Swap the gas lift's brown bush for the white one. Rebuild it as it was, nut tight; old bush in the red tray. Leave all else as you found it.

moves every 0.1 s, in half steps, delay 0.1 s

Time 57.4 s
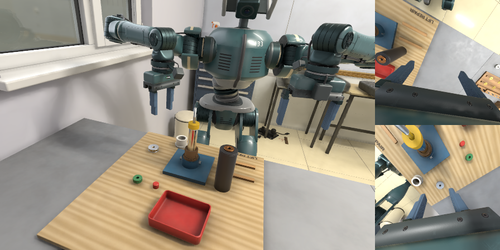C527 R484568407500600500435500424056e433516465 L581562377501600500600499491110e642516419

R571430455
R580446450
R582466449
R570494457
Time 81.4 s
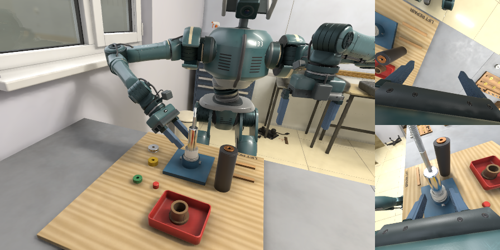C527 R504588394573561468460500409056e427541477 L581562377501600500600499491110e642516419

R463476507514504527500e497468499
R455478505516506532500
R447488498517506534500
R444504492518506536500
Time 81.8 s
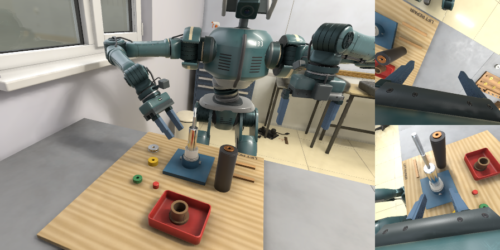C527 R495583396560575472457500410056e426535478 L581562377501600500600499491110e642516419

R449524488518506536500
R455540487517506534500
R465550489517506534500
R472552490518506536500
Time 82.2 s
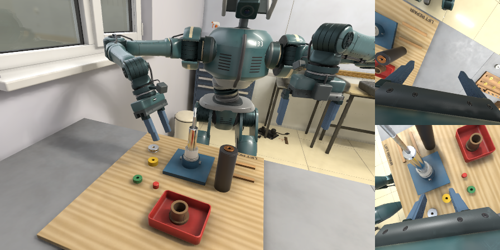C527 R484587394538590480453500412056e428533472 L581562377501600500600499491110e642516419

R478554493520506535500
R482554496519506533500
R486550498517504529500
R489540501515504524500
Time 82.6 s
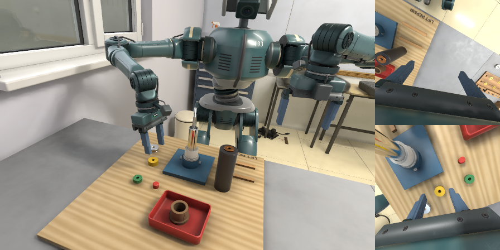C527 R479598392514599492449500414056e434534461 L581562377501600500600499491110e642516419

R495526503509502518500
R498514501505502509500
R500506500502500504500e506494490
hold
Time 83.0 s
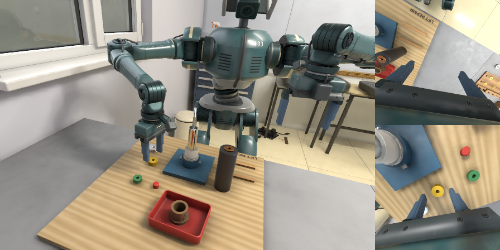C527 R478604393500600500447500415056e438535455 L581562377501600500600499491110e642516419

R500498500500500500500
hold
hold
hold
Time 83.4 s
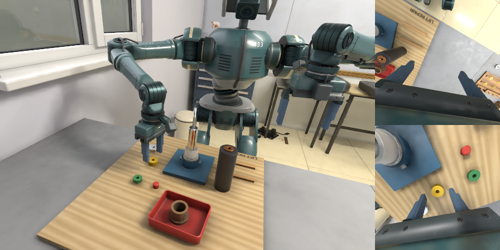C527 R478605393500600500447500415056e438534454 L581562377501600500600499492110e642516419

R500512500
R499522503500500500489
R499528503
R500526500
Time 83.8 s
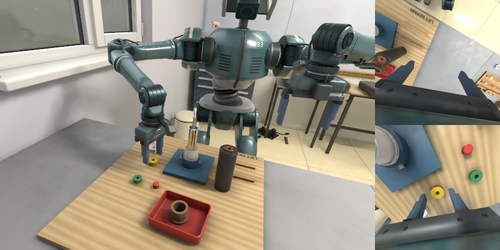C527 R478607393500600500447500415051e438535454 L581562377501600500600499491110e642516419

R500520500
R500512500500502500460
R500506500500500500460
R500502500500498500464
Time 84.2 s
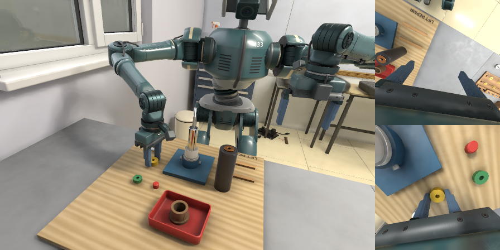C527 R478611393500600500446500416034e438537454 L581562377501600500600499491110e642516419

hold
hold
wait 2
R500480500
R502456499
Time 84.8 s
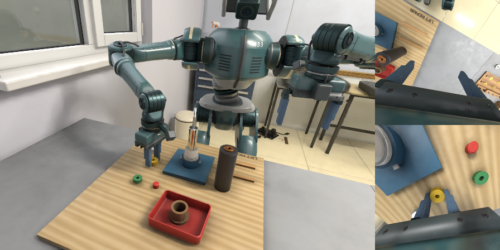C527 R478611393500600500447500415033e438537454 L581562377501600500600499491110e642516419

R502426499500502500500
R504406500500506500500
R508392498500506500500
R514390497500506500500
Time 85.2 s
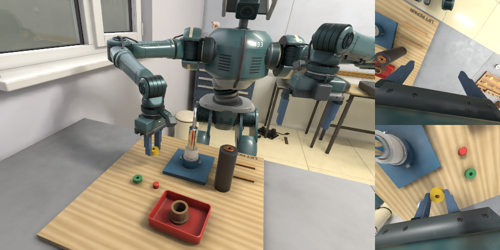C527 R478597393500600500446500416033e437532455 L581562377501600500600499491110e642516419

R521392498500506500500e511452490
R529396499500508500500
R537398497500508500500
R547404496500506500500
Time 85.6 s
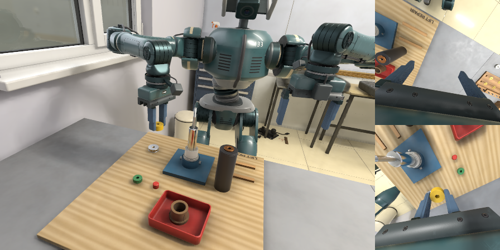C527 R482574393500600500442500419033e439523454 L581562377501600500600499491110e642516419

R559410497500506500500
R571422498500506500500
R583440496500506500500
R588464496500506500500
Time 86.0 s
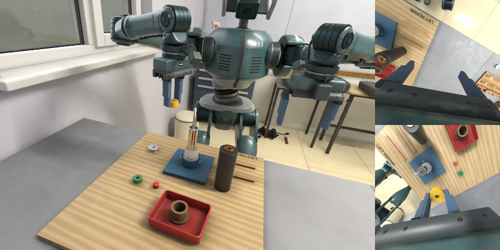C527 R494555392500600500438500422033e445515448 L581562377501600500600499491110e642516419

R568498497
R540524500502502499500
R516530501502502499500
R504520500
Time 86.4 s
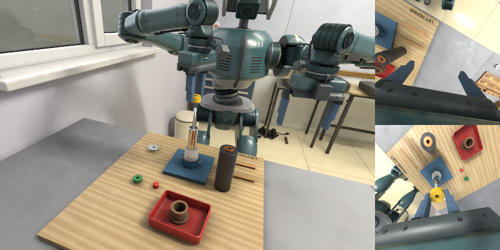C527 R509553392500600500436500424033e453512441 L581562377501600500600499491110e642516419

R500510500
hold
hold
hold
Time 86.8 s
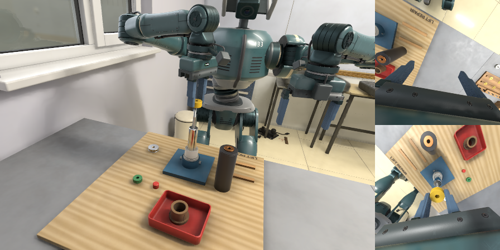C527 R509556392500600500435500424033e453513441 L581562377501600500600499491110e642516419

R498506501
R498514501
R500516500
R500514500
hold
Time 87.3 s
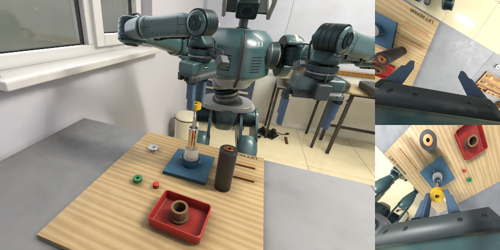C527 R509558392500600501435500424033e453514441 L581562377501600500600499491110e642516419

hold
R500500500
hold
R500504500
R500520500e498500501
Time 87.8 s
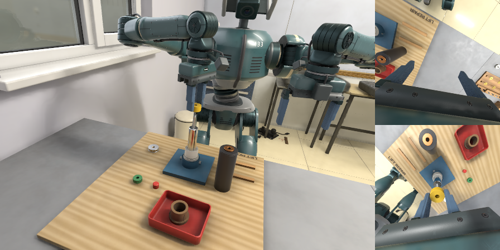C527 R509559392500600500435500424033e453515441 L581562377501600500600499491110e642516419

R500540500
R500558500
R500564500
R500548500
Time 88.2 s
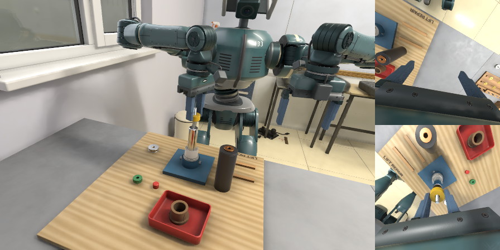C527 R509568392500600501435500424033e452517441 L581562377501600500600499491110e642516419

R500528500
R500514500
hold
hold
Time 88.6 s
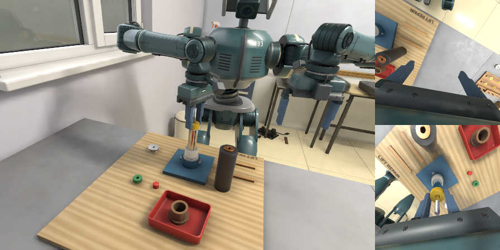C527 R509574392500600500435500424033e451520441 L581562377501600500600499491110e642516419

R500502500
R500502500500500500514
hold
R500500500
hold
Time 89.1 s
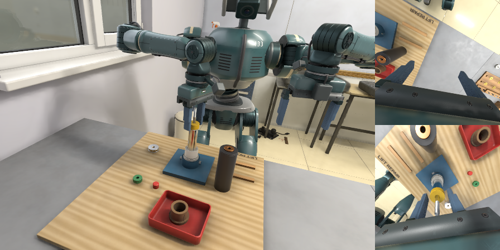C527 R509574392500600500435500424047e451521441 L581562377501600500600499491110e642516419

hold
hold
R500478500
R500454500
R500428500
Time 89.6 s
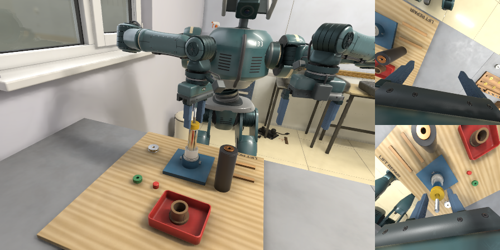C527 R509571392500600500435500424047e451520441 L581562377501600500600499491110e642516419

R498414501500500500515
R488426508
R471452517
R443486534
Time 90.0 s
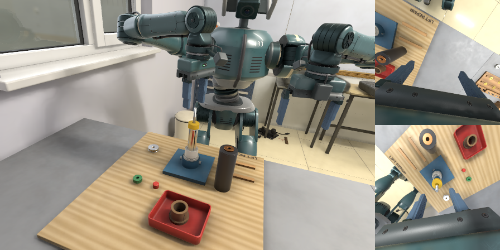C527 R507555393500600500435500424061e452514442 L581562377501600500600499491110e642516419

R421514547
R416540552e433524570
R422558549e438532572
R431574544e449536567
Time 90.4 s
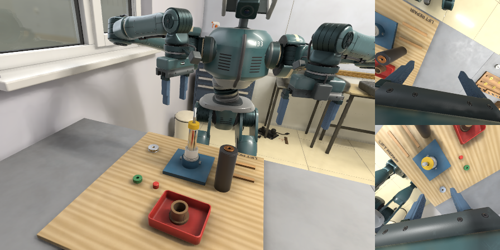C527 R491560403500600500435500424062e440516454 L581562377501600500600499491110e642516419

R439584538
R451592532
R462600526
R470604520
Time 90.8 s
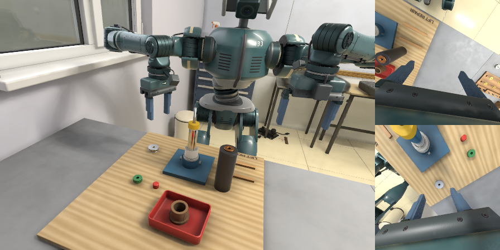C527 R479578410500600500435500424062e431524466 L581562377501600500600499491110e643516419

R478604514
R485598510
R492582506
R497554504e501512497
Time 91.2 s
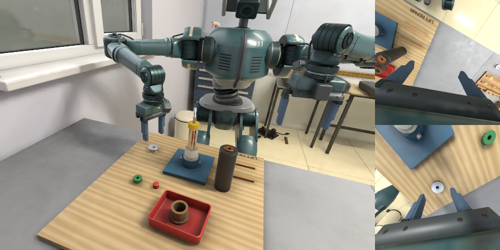C527 R475599413500600500435500424062e429532471 L581562377501600500600499491110e643516419

R500530500e502500495
Re501496497
R500502500
hold
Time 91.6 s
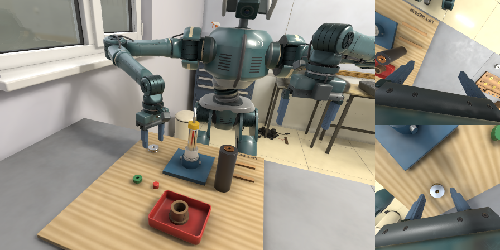C527 R475605413500600500435500424062e429533470 L581562377501600500600499492110e642516419

hold
R500510500
R501522502500498500489
R501528502
R500526500500500500500
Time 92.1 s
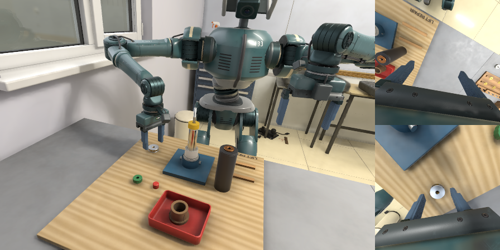C527 R475607413500600500435500424061e429534470 L581562377501600500600499491110e642516419

R500520500500502500500
R500512500500502500460
R500506500500500500460
R500502500500498500460
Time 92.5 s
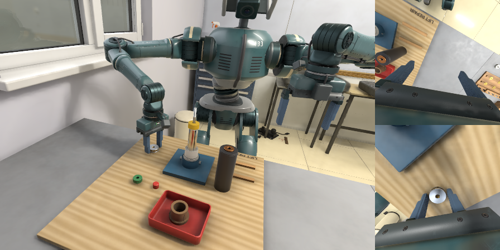C527 R475612413500600500435500424042e430535469 L581562377501600500600499491110e642516419

R500500500500498500490
R500500500500500500490
R500500500500500500490
hold
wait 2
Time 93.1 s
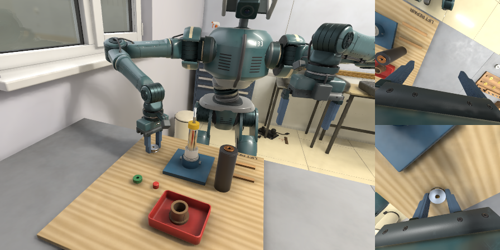C527 R475612413500600500435500424038e430535469 L581562377501600500600499491110e642516419

R500478500
R502452499
R503420496
R504398495
